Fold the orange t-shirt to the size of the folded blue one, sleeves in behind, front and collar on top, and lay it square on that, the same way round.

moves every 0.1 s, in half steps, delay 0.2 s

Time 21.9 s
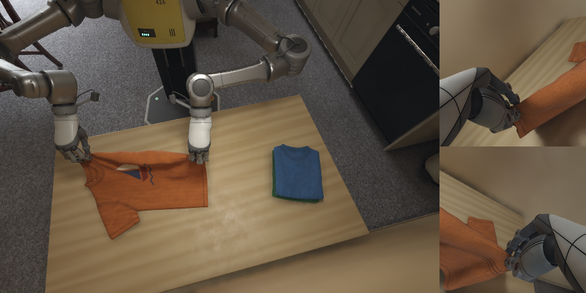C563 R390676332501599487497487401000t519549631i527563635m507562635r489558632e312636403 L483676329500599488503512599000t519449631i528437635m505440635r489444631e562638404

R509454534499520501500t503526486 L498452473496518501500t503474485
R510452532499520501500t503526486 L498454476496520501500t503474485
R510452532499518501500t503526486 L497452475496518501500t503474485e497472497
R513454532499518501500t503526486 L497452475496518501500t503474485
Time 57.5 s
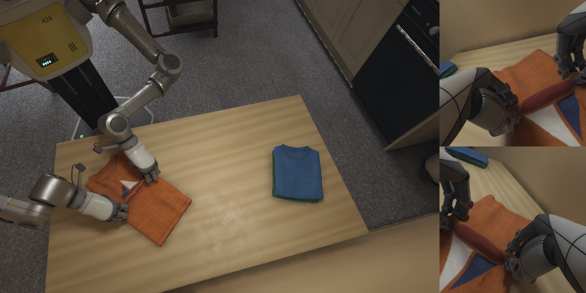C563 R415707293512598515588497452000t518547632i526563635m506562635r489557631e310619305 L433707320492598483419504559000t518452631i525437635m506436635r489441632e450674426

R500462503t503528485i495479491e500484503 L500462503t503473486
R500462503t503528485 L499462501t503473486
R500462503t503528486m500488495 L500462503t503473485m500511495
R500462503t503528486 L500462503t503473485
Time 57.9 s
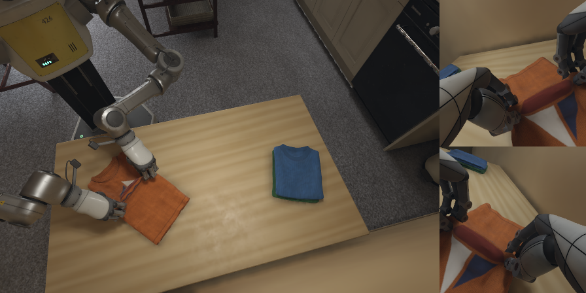C563 R415699293512598515588497452000t518547632i525563635m506562635r489557631e308614306 L433699320492598483419504559000t518452632i526438635m506437635r489443632e451671424

R500462503t503528486 L499460501t503473485
R499462504t503528485i500477490r500499500 L500462503t503473486e504478493
R499460504t503528485i500476490 L500464503t503473486e506476494
R500462503t503528485 L500462503t503473485
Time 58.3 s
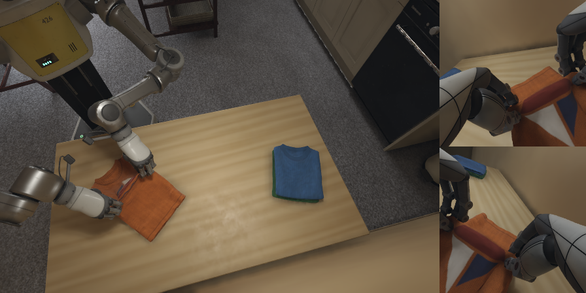C563 R415691293512598515588497452000t518547632i521565636m506561636r489556631e307610306 L433691320492598483419504559000t518452632i526438635m506437635r489443632e452667423

R500466503t503528485 L500466503t503473485i496520491
R500472503t503528485 L500472503t503473485
R500478503t503528485 L500478503t503473485
R500488503t503528485 L500486503t503473486i494519492
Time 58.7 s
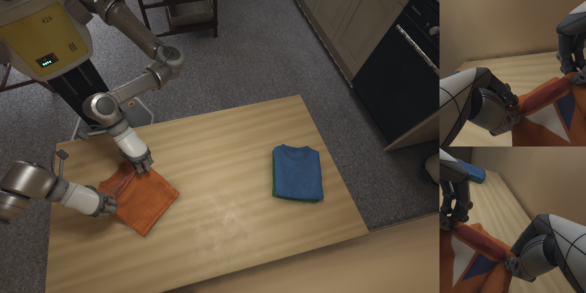C563 R415684293512598515588497452000t518547632i518565636m505560635r489556631e305607307 L433684320492598483419503559000t518452632i527438635m506437635r489443632e453663421

R500494503t503528485 Lt503473486
Rt503528485 Lt503473485
Rt503528485 Lt503473486i497521491
Rt503528485 Lt503473485m499511495
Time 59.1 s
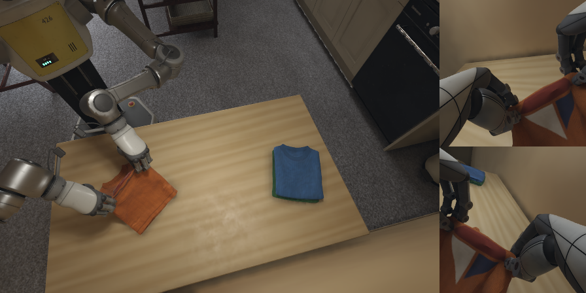C563 R415681293512598515588497452000t518547632i518565636m505560635r489556631e305606307 L433681320492598483419504559000t518452632i525438635m506438635r489443632e453661421

Rt503528485 Lt503472486r500501500
Rt503528485 Lt503472485
Rt503528485 Lt503472485m500511495
Rt503528485 Lt503472485
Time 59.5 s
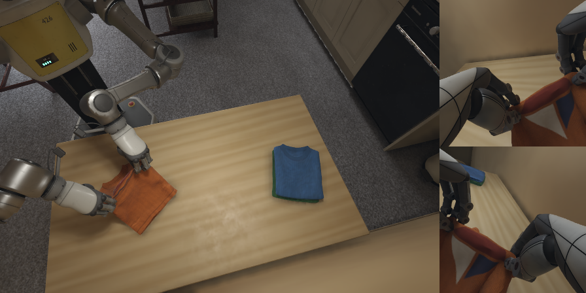C563 R415681293512598515588497452000t518547632i518565636m505560635r489556631e305606307 L433681320492598483419504559000t518452632i529440635m505439635r489444632e453661421

Rt503528485 Lt503472485
R500492503t503528485 L500492503t503472485
R500478503t503528485 L500478503t503472485
R500466503t503528485 L500466503t503472485
R499462504t503528485 L500462503t503472485
R500462503t503528485 L500464503t503472485
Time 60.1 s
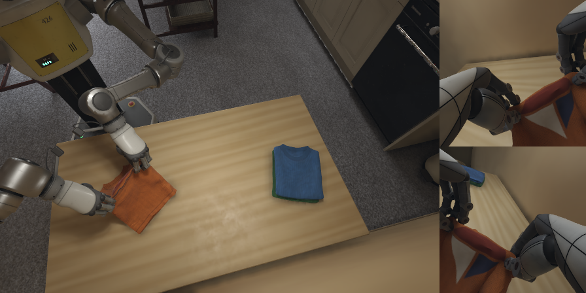C563 R415678293512598515588497452000t518547632i518565636m505560635r489556631e304605307 L433678320492598483419503559000t518452632i529440635m506439635r489444632e453660420

R500464503t503528485 L500464503t503472485
R500466503t503528485e503492503 L500466503t503472485
R500466503t503528485e504488504 L500466503t503472485
R500466503t503528485e503492503 L501468504t503472485
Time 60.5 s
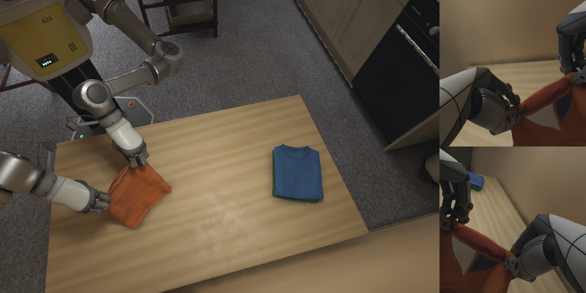C563 R415671293512598515588497452000t518547632i518565636m505560635r489556631e303602308 L433670320492598483419503559000t518452632i529440635m506439635r489444632e453656419

R500468503t503528485e503494503 L501468504t503472485
R500470503t503528485e503494503 L500468503t503472485e501478496
R499470504t503528485e503494503 L500468503t503472485e501478496
R499470504t503528485e503494503 L499470504t503472485e500482497
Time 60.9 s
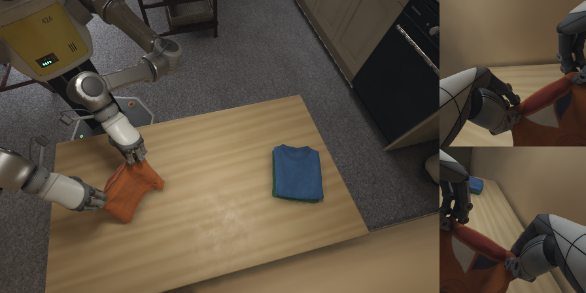C563 R415664293512598515588497452000t518547632i518565636m505560635r489556631e302599309 L433664320492598483419504559000t518452632i529440635m506439635r489444632e453652418

R500470506t503528485e503494503 L500472506t503472485
R500472508500502500500t503528485e504490504 L501472507500502500500t503472485
R500474514t503528485 L503474511500504500500t503472485
R499474518500504500500t503528485 L501474516t503472485
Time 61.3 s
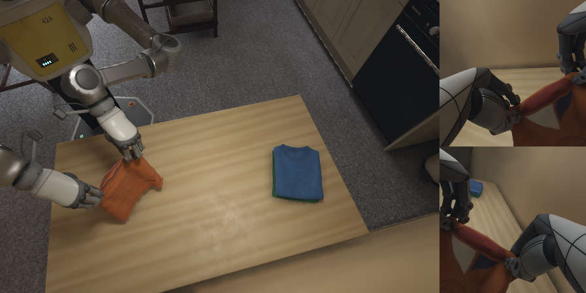C563 R415658293512598515588497452000t518547632i518565636m505560635r489556631e302597310 L433658321492598483419504559000t518452632i529440635m506439635r489444632e453648417

R499474521499506499500t503528485 L502474518497504500500t503472485
R496476524499506499500t503528485 L504474521499506499500t503472485
R497474528499506499500t503528485 L506476525500508500500t503472485
R497476531500508500500t503528485 L504478527500508500500t503472485
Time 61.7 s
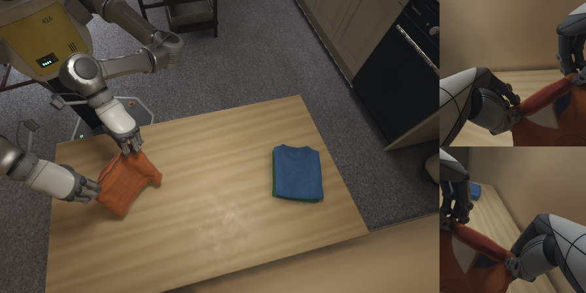C563 R415653297513598514586496449000t518547632i518565636m505560635r489556631e301592311 L433653323492598482421504561000t518452632i529440635m506439635r489444632e455645418

R499478535500510500500t503528485 L506480528499508499500t503472485
R497478537499510499500t503528485 L507478530499508499500t503472485e520488525
R497478540499510499500t503528485 L506478534499510499500t503472485e527478535
R497480542499510499500t503528485 L507480535499510499500t503472485e527472535
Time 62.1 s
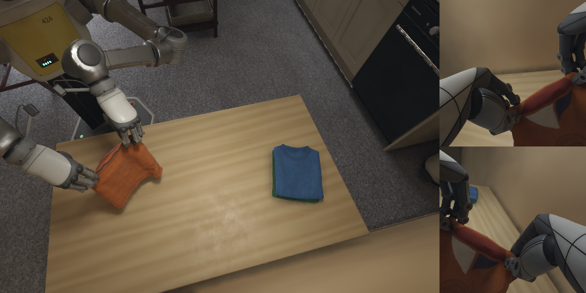C563 R414648303515598513582495444000t518547632i518565636m505560635r489556631e300586314 L434648329491598482425505566000t518452632i529440635m506439635r489444632e458644422

R497482545499510499500t503528485 L507482535499510499500t503472485e523484534
R497482545497512500500t503528485 L507482535500510500500t503472485e520496534
R496482547497512500500t503528485 L506482537500512500500t503472485
R496484547500512500500t503528485 L507484538499512499500t503472485
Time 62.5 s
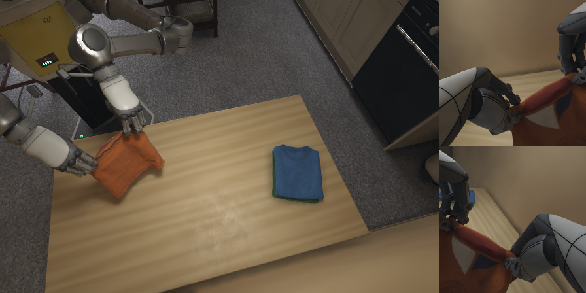C563 R414644312518598511577493437000t518547632i518565636m505560635r489556631e300578319 L436644336492598482430507571000t518452632i529440635m506439635r489444632e463639429

R497486548499512499500t503528485e517466528 L507484538497512500500t503472485
R497490548499512499500t503528485e520464531 L507488538497512500500t503472485
R497492551499512499500t503528485 L507494538499512499500t503472485
R496496550497512500500t503528485 L506496537499512499500t503472485
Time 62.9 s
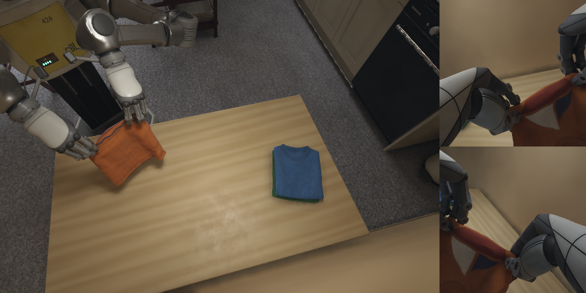C563 R413642322520598508571491430000t518547632i518565636m505560635r489556631e302570325 L437641344490598481437509577000t518452632i529440635m506439635r489444632e467639437

R496498547497512500500t503528485 L506498537500512500500t503472485
R497498548500512500500t503528485 L506498537499510499500t503472485
R496498547500512500500t503528485 L504498535499510499500t503472485
R497498545497512500500t503528485 L503498534499512499500t503472485
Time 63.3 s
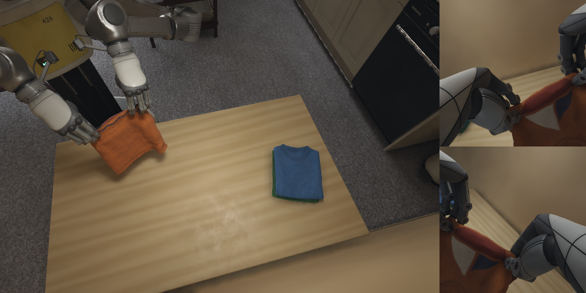C563 R413641332521598505564490424000t518547632i518565636m505560635r489556631e305563331 L439641352490598481444510582000t518452632i529440635m506439635r489444632e471641445

R497498542497512500500t503528485 L504498533499510499500t503472485
R497498542499510499500t503528485 L504500530500510500500t503472485
R497500540499510499500t503528485 L503498528500510500500t503472485
R496500535499508501500t503528485 L502498527497508500500t503472485
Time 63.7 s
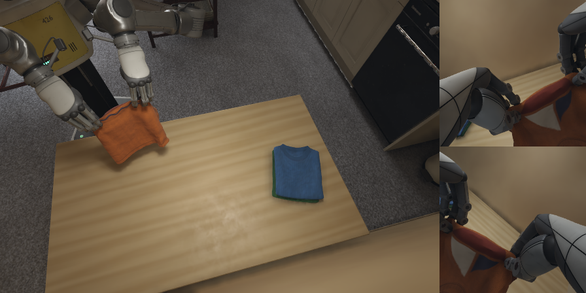C563 R413641341522597502557488419000t518547632i518565636m505560635r489556631e311558337 L440641359490598481451512586000t518452632i529440635m506439635r489444632e473643453

R496498533499508501500t503528485e524484527 L503496525497508500500t503472485
R497498531499508499500t503528485 L503498523500508500500t503472485
R497498528499508499500t503528485 L500498520500506500500t503472485
R497498523500506500500t503528485 L499498516500506500500t503472485
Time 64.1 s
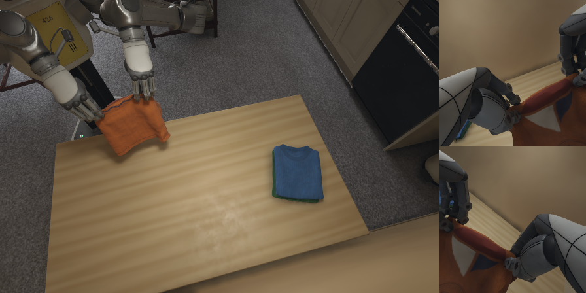C563 R413641349523597499552487415000t518547632i518565636m505560635r489556631e315554344 L441641364488597480456513589000t518452632i529440635m506439635r489444632e475644460

R497498517500504500500t503528485 L500498514t503472485
R497500514500504500500t503528485 L500498511499504499500t503472485
R497500511t503528485 L499498507t503472485
R497498506t503528485 Lt503472485
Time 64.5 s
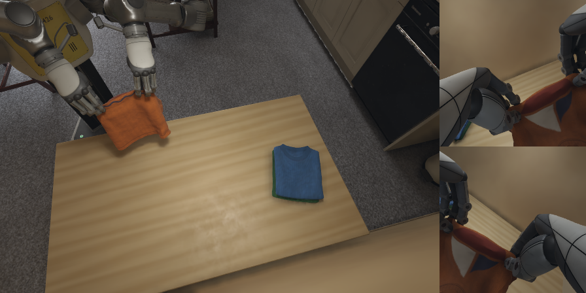C563 R413641353523597498548487413000t518547632i518565636m505560635r489556631e319552348 L442641368488597480460513591000t518452632i529440635m506439635r489444632e475645464

Rt503528485 Lt503472485
Rt503528485 L497498500t503472485
Rt503528485 Lt503472485r500501500
Rt503528485 Lt503472485
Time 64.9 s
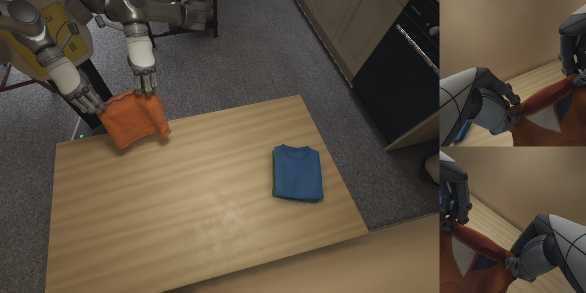C563 R413641354523597498548487413000t518547632i518565636m505560635r489556631e320551349 L442641368488597480461514591000t518452632i529440635m506439635r489444632e475645466

Rt503528485 Lt503472485
Rt503528485 Lt503472485
R496498499t503528485 L494496500t503472485
R494498497t503528485 Lt503472485
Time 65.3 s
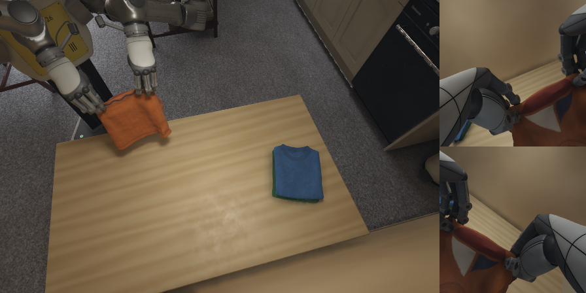C563 R413641354523597498548487413000t518547632i518565636m505560635r489556631e320551349 L442641368488597480460514591000t518452632i529440635m506439635r489445632e475645466

Rt503528485 L494498500t503472485
Rt503528485 Lt503472485
Rt503528485 Lt503472485
Rt503528485 Lt503472485
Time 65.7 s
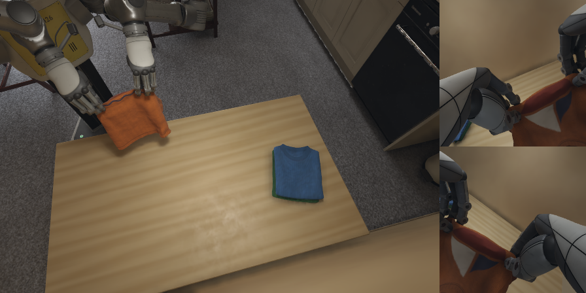C563 R412641354523597498548487413000t518547632i518565636m505560635r489556631e319551348 L441641368488597480461514591000t518452632i529440635m506439635r489445632e475645466

Rt503528485 Lt503472485
Rt503528485 Lt503472485
Rt503528485 Lt503472485
Rt503528485 Lt503472485
Rt503528485 Lt503472485
Rt503528485 Lt503472485 B500502499
Rt503528485 Lt503472485 B501506498
Rt503528485 Lt503472485 B503510496
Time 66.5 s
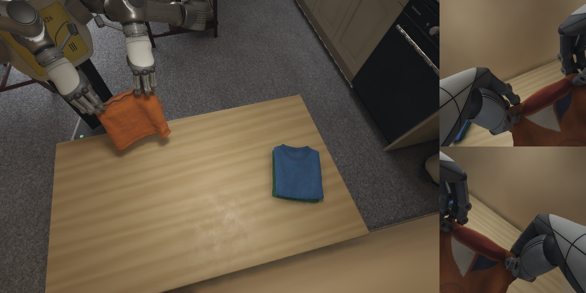C563 R412641354523597498548487413000t518547632i518565636m505560635r489556631e319551348 L441641368488597480461514591000t518452632i529440635m506439635r489445632e475645465

Rt503528485 Lt503472485 B505515494
Rt503528485 Lt503472485 B506521492
Rt503528485 Lt503472485 B507526491
Rt503528485 Lt503472485 B508530489
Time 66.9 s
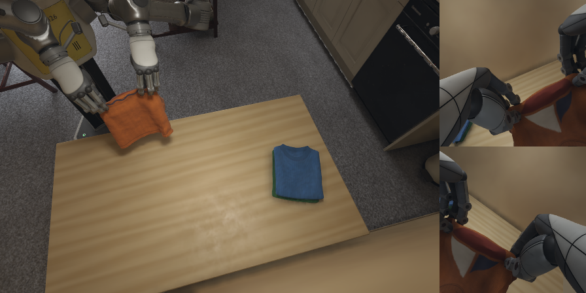C563 R415641355523597498546487412000t518547632i518565636m505560635r489556631e322551350 L445641369488597480462514591000t518452632i529440635m506439635r489445632e479645466

R499498504t503528485 Lt503472485 B510534487
Rt503528485 Lt503472485 B511539485
Rt503528485 Lt503472485 B512543483
Rt503528485 Lt503472485 B513547482
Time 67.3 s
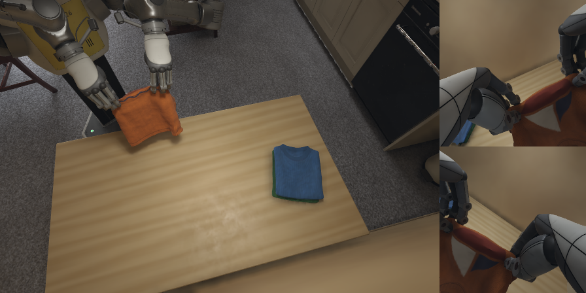C563 R425641358523597497543487411000t518547632i518565636m505560635r489556631e330551357 L454641371487597481465514593000t518452632i529440635m506439635r489445632e492645466

Rt503528485 Lt503472485 B515551481
Rt503528485 Lt503472485 B516554479
Rt503528485 Lt503472485 B517557478
Rt503528485 Lt503472485 B517559477
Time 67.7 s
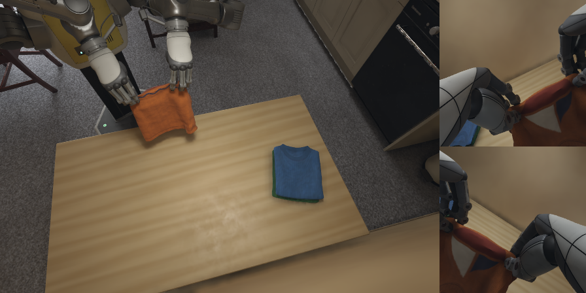C563 R439641362523597495538487408000t518547632i518565636m505560635r489556631e344551366 L469641373486597481471514595000t518452632i529440635m506439635r489445632e511645466

Rt503528485 Lt503472485 B518562476
Rt503528485 Lt503472485 B519565476
Rt503528485 Lt503472485 B520567475
Rt503528485 Lt503472485 B520568474
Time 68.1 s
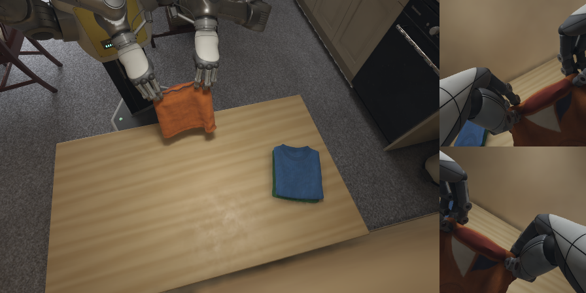C563 R457641366522597494531487406000t518547632i518565636m505560635r489556631e362551376 L488641375485597482477514596000t518452632i529440635m506439635r489445632e536645465

Rt503528485 Lt503472485 B520569473
Rt503528485 Lt503472485 B520570473
Rt503528485 Lt503472485 B521570473
Rt503528485 Lt503472485 B521571473
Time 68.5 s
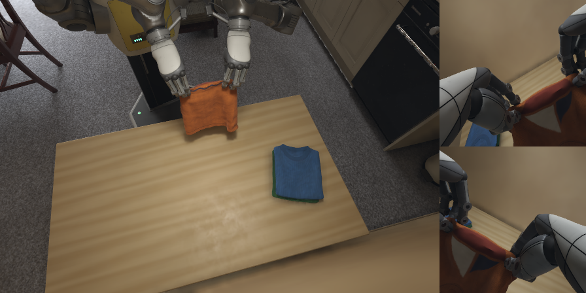C563 R478641369522597492524487404000t518547632i518564636m505560635r489556631e384551386 L510641375483597484485514598000t518452632i529440635m506439635r489445632e564645461

Rt503528485 Lt503472485 B521571473
Rt503528485 Lt503472485 B521570473
Rt503528485 Lt503472485 B520568474
Rt503528485 Lt503472485m500511495 B520567474
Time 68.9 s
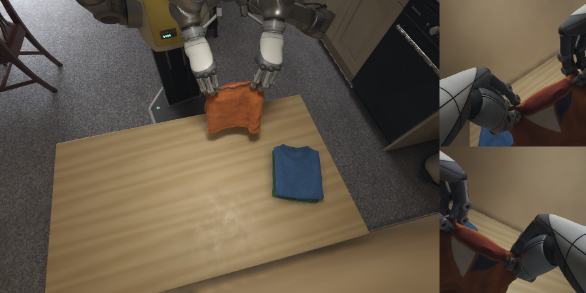C563 R500641370521597490515487402000t518547632i518564636m505560635r489556631e408551395 L533641374482597485494514599000t518452632i529440635m506439635r489445632e594645455

Rt503528485 Lt503472485 B519565475
Rt503528485 Lt503472485 B519564475
Rt503528485 Lt503472485 B518561477
Rt503528485 Lt503472485 B517559478
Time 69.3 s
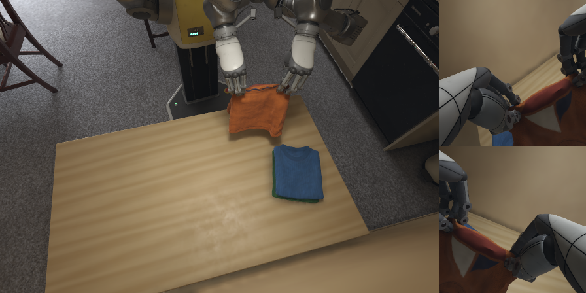C563 R521641370520597489508487401000t518547632i518564636m505560635r489556631e431551402 L553641371481597487501514599000t518452632i529440635m506439635r489445632e621645446

Rt503528485 Lt503472485 B516556478
Rt503528485 Lt503472485 B515553479
Rt503528485 Lt503472485 B514549481
Rt503528485 Lt503472485 B513545483
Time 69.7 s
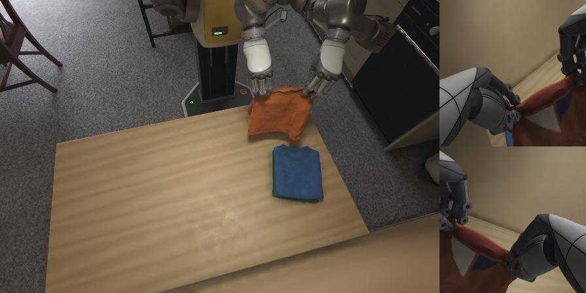C563 R538641368519597487501487401000t518547632i518564636m505560635r489556631e451551406 L571641366480597488508514599000t518452632i529440635m506439635r489445632e644645437

Rt503528485 Lt503472485 B512542484
Rt503528485 Lt503472485 B511538486
Rt503528485 Lt503472485 B509533487
Rt503528485 Lt503472485 B508528489
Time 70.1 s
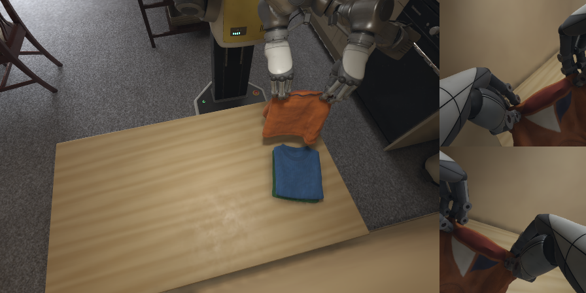C563 R552641365518597486496487401000t518547632i518564636m505560635r489556631e467551409 L584641363479597489513514598000t518452632i529440635m506439635r489445632e662645429

Rt503528485 Lt503472485 B507524491
Rt503528485 Lt503472485 B505519493
Rt503528485 Lt503472485 B504514495
Rt503528485 Lt503472485 B503509497
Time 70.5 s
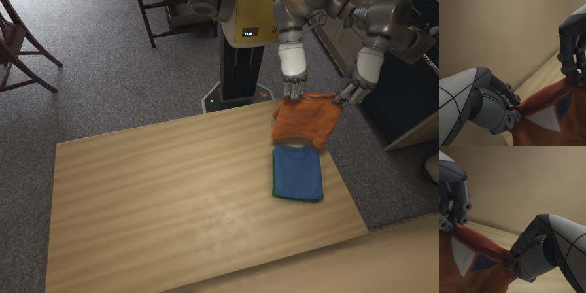C563 R560641364518597486493487401000t518547632i518564636m505560635r489556631e478551410 L592641360479597490516514598000t518451632i529440635m506439635r489445632e673645423

Rt503528485 Lt503472485
Rt503528485 Lt503472485
Rt503528485 Lt503472485
Rt503528485 Lt503472485
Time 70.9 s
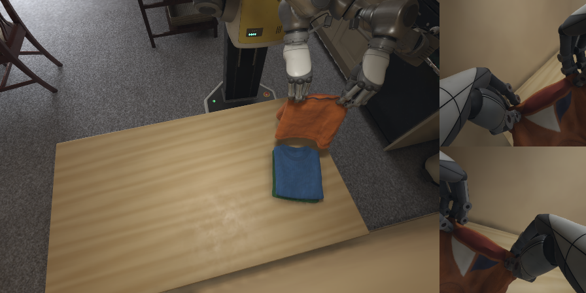C563 R562641363518597486492487401000t518547632i518564636m505560635r489556631e481551410 L595641359479597490517514598000t518451632i529440635m506439635r489445632e676645421

Rt503528485 Lt503472485
Rt503528485 Lt503472485
Rt503528485 Lt503472485
Rt503528485 Lt503472485
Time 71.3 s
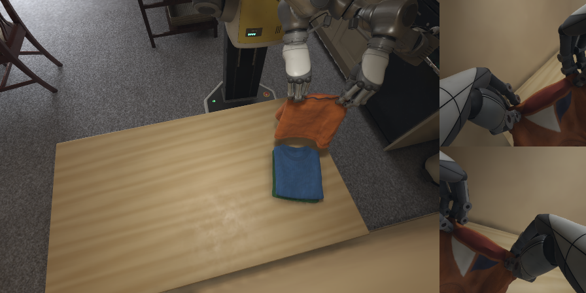C563 R562641363518597486492487401000t518547632i518564636m505560635r489556631e481551410 L594641359479597490517514598000t518451632i529440635m506439635r489445632e676645421

Rt503528485 Lt503472485
Rt503528485 Lt503472485
Rt503528485 Lt503472485
R497500503t503528485 L497500503t503472485
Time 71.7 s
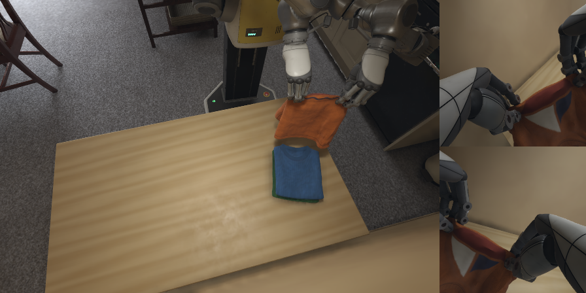C563 R562641363518597486492487401000t518547632i518564636m505560635r489556631e481551410 L594641359479597490517514598000t518451632i529440635m506439635r489445632e676645421

R499504507503500500500t503528485 L500506506504502499500t503472485
R500510508507500499500t503528485 L500510508507502499500t503472485
R501514510510498499500t503528485 L500514511510502499500t503472485
R500516511510498499500t503528485 L500516511511502497500t503472485
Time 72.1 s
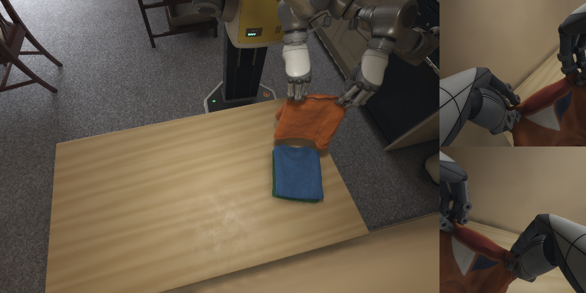C563 R562642364518598487492488401000t518547632i518564636m505560635r489556631e481551410 L594642360479598492518512598000t518451632i529440635m506439635r489445632e676645421

R500516511510498499500t503528485 L500516514511500497500t503472485
R500518511510496499500t503528485 L500516514510500499500t503472485
R500520514511496500500t503528485 L500520514511502497500t503472485
R500520514511496500500t503528485 L500520514511502497500t503472485
